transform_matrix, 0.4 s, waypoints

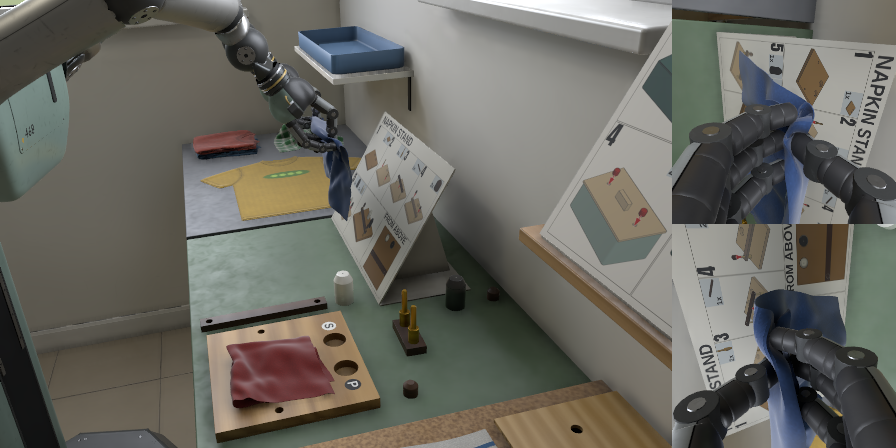R 635 91 294, 57 13 -81, -79 -18 -59, 0, tips 0 -9 143, 23 -1 144, 0 9 147, -23 -3 145. L 601 278 286, 58 11 -81, 80 14 59, 0, tips 0 13 144, 23 0 145, 0 -5 147, -23 3 145. Base. Camera 635 -1060 662, 0 90 -43, 100 -3 -6
right matrix: 0.218 -0.790 0.573 0.635 -0.976 -0.179 0.125 0.091 0.004 -0.586 -0.810 0.294; gripper: 0.000; thumb: 0.000 -0.009 0.143; index: 0.023 -0.001 0.144; middle: 0.000 0.009 0.147; ring: -0.023 -0.003 0.145
left matrix: -0.184 0.797 0.575 0.601 0.983 0.144 0.115 0.278 0.009 0.586 -0.810 0.286; gripper: 0.000; thumb: 0.000 0.013 0.144; index: 0.023 0.000 0.145; middle: 0.000 -0.005 0.147; ring: -0.023 0.003 0.145
base: 0.000 0.000 0.000

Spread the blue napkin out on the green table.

right matrix: 0.216 -0.790 0.573 0.635 -0.976 -0.177 0.124 0.091 0.004 -0.586 -0.810 0.294; thumb: 0.000 -0.003 0.140; middle: 0.000 0.003 0.145; ring: -0.023 -0.005 0.144
left matrix: -0.186 0.797 0.575 0.601 0.983 0.145 0.116 0.278 0.009 0.587 -0.810 0.286; thumb: 0.000 0.005 0.141; index: 0.023 0.001 0.144; middle: 0.000 0.002 0.144; ring: -0.023 0.005 0.144
